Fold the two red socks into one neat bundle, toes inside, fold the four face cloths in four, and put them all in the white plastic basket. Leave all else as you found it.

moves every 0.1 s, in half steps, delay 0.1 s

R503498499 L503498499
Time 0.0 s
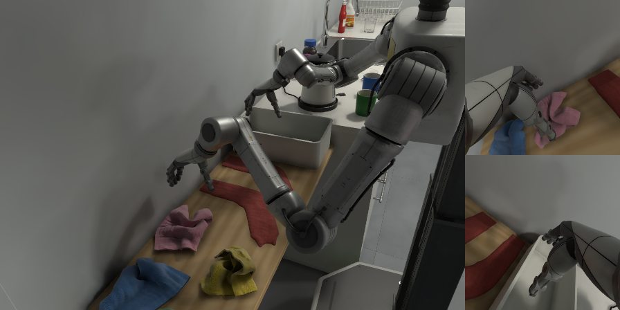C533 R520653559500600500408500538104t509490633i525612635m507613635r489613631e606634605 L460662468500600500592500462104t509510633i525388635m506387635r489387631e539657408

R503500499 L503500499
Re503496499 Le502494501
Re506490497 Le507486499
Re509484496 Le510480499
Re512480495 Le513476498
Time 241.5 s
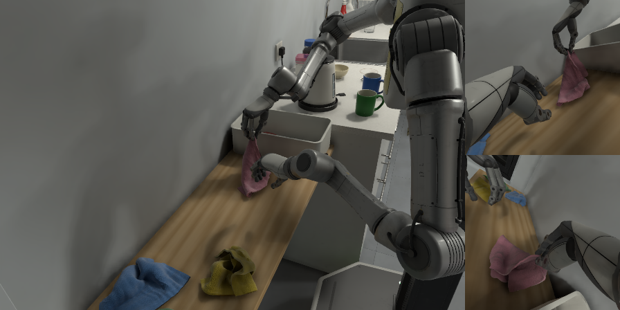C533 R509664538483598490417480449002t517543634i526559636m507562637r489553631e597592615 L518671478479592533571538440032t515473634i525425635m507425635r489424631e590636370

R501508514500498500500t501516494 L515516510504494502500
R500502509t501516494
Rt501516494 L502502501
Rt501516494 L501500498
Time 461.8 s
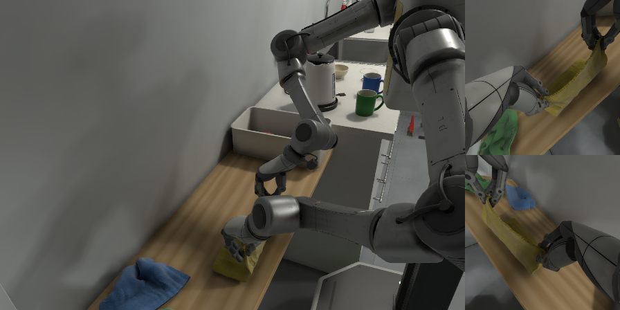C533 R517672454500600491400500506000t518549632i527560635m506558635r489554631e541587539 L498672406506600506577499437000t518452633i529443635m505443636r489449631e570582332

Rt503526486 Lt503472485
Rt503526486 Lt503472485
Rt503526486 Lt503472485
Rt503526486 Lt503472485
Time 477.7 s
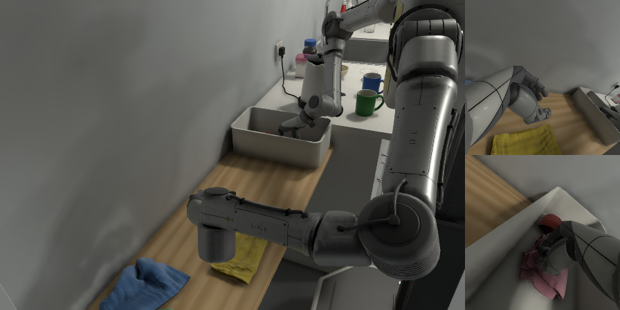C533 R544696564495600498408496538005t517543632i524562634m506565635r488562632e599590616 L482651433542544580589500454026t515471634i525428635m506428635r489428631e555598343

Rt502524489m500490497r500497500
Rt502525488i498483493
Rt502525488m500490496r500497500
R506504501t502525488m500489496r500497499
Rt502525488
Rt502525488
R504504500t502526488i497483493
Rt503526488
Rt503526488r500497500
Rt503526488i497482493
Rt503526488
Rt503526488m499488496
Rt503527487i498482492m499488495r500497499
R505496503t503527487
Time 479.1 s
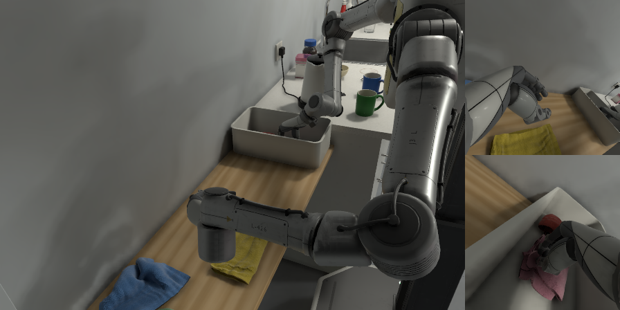C533 R544696564495600498408496538004t517543632i524561635m506564636r488559632e599590616 L482651433542544580589500454026t515471634i525428635m506428635r489428631e555598343

R505484503t503528487
R504470505501500498500t503527487
R502456505502498496500t503527487
R501446507t503527487i496482492r500499500e492454514
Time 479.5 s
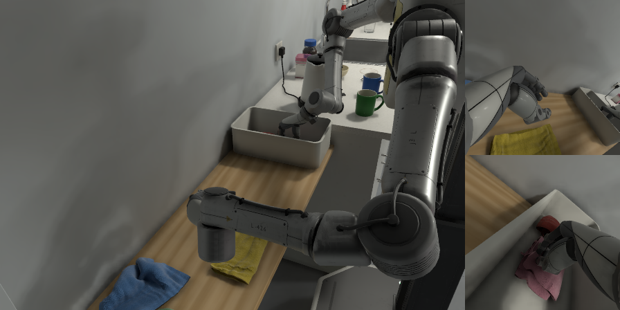C533 R544690565497600499407498537002t518544632i526561635m506563636r488557632e600586618 L482651433542544580589500454026t515471634i525428635m506428635r489428631e555598343

R499442506502498496500t503527487
R499440506502498496500t503527487m500489495
R497440505500496496500t503527487
R497440505t503527487e496448511
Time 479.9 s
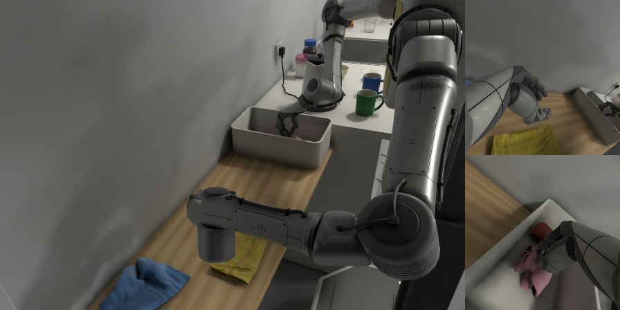C533 R544678566499600500407499536002t518544632i526561635m507563635r488556632e600576622 L482651433542544580589500454026t515471634i525428635m506428635r489428631e555598343

R495440504500496496500t503527487r500499500
R493440505498496495500t503527487i496481492
R491440504497496494500t503527487
R491442504497498494500t503527487m499488495e495444504
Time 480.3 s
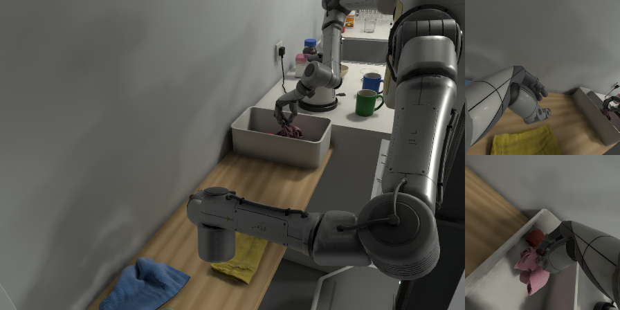C533 R542665567503600499406503533001t518544632i528560635m507563636r488556632e600565624 L482651433542544580589500454026t515471634i525428635m506428635r489428631e555598343

R490442506499496493500t503527487e492440502
R487442507499496493500t503527487e493440501
R485440506497496494500t503528487r500499500e499440502 Le495498504
R485440506497496494500t503528487e504442502
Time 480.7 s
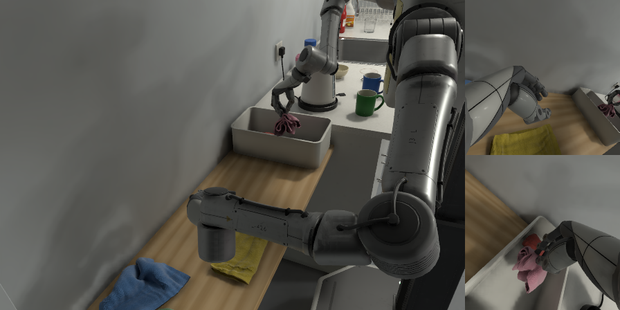C533 R539653568508600497405508531000t518545632i529559635m506562636r488555632e600552624 L482651433542544580589500454026t515471634i525428635m506428635r489428631e555597343

R487444507498496495500t503528487m500488495e501446498
R487442507499496497500t503527487e505448498
R485440506500494500500t503527487r500499500e505448496
R486440501500494500500t503527486i492481492
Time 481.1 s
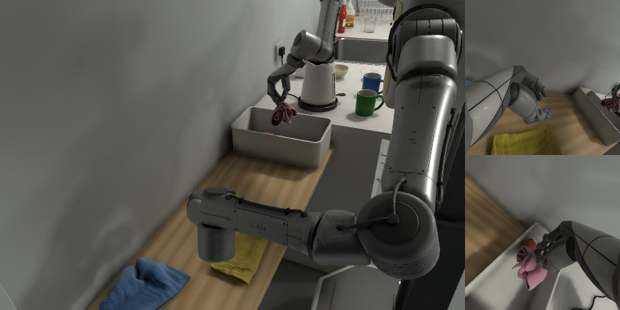C533 R536642569510599497404511528000t518546632i529559635m507560635r488554632e601541624 L482651433542544580589500454026t515471634i525428635m506428635r489428631e555598343

R483438498500494500500t503527486m499490495
R480438496502494501500t503527486
R477438492501492503500t503527486i500479491
R477440487501492503500t503527486e494454490
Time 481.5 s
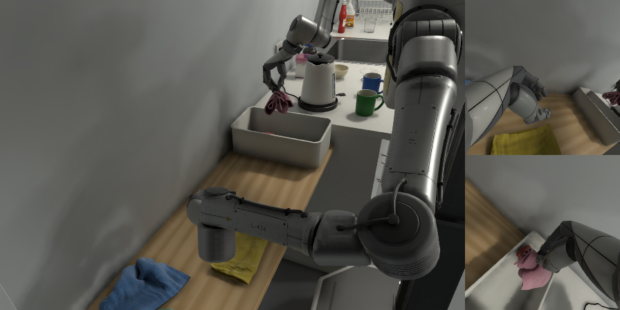C533 R531629568510600498403510523000t518546632i520561636m505558634r488554632e602532623 L482651433542544580589500454026t515471634i525428635m506428635r489428631e555598343

R476442485501494503500t503527486e487454486
R477448483501496503500t503527486
R477452483501496503500t503527486
R478458481t503527486
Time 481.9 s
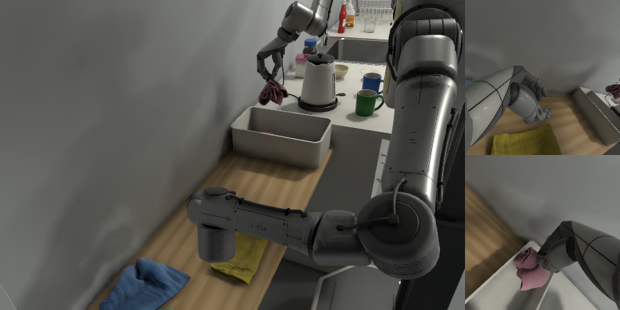C533 R526618565508600498402508519000t518546632i520561636m505558634r488554632e600523621 L482651433542544580589500454026t515471634i525428635m506428635r489428631e555597343

R479462477501498503500t503527486
R479468472501498503500t503527486
R478472470t503527486
R476472464500500504500t503527486e462480474
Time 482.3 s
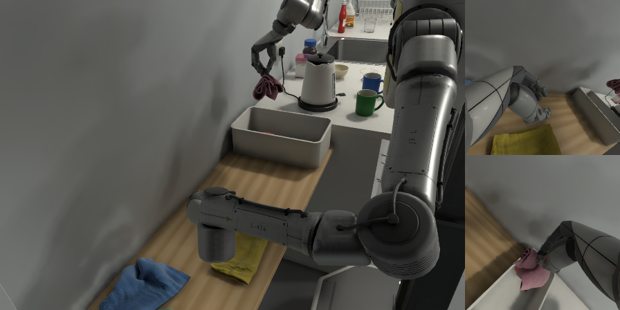C533 R521611559507600499402507518000t518546632i520561636m505558634r488554632e595519617 L482651433542544580589500454026t515471634i525428635m506428635r489428631e555597343

R475474459502500505500t503527486
R473476453502500505500t503527486
R473478449500500504500t503527486
R473478446500500504500t503527486
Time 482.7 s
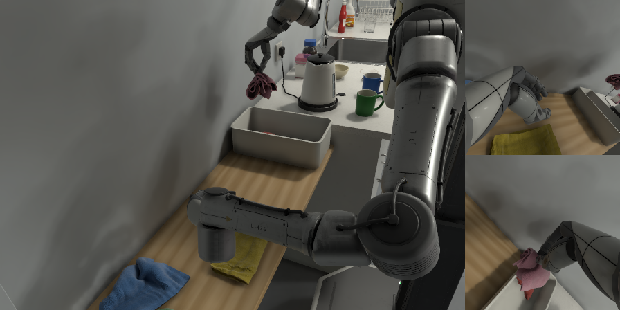C533 R514606550503600499402503518000t518546632i520561636m505558634r488554632e585516611 L482651433542544580589500454026t515471634i525428635m506428635r489428631e555597343

R475480445500500504500t503527486
R476484444500500504500t503527486e449490460
R476488444t503527486e447488455
R478492445501500503500t503527486
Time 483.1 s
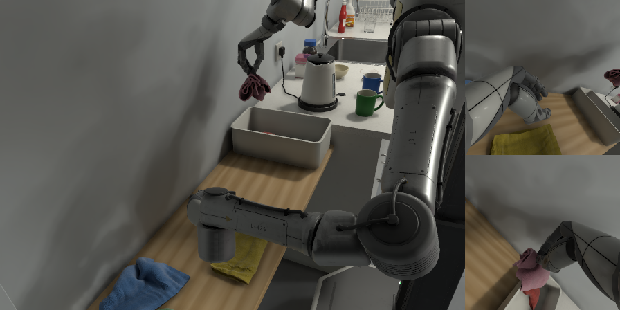C533 R508603538501600500402501518000t518546632i520560636m505558634r488554632e575513603 L482651433542544580589500454026t515471634i525428635m506428635r489428631e555597343

R480496446t503527486
R481496448t503527486
R481496448t503527486
R482498449499500502500t503527486e458498452
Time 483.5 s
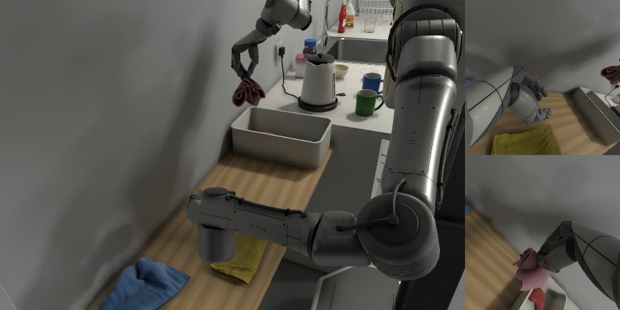C533 R504603528501600500402501519000t518546632i520560636m505558634r488554632e567513597 L482651433542544580589500454026t515471634i525428635m506428635r489428631e555597343

R483498447t503527486
R481498446t503527486
R481498446500502500500t503527486
R481498446t503527486
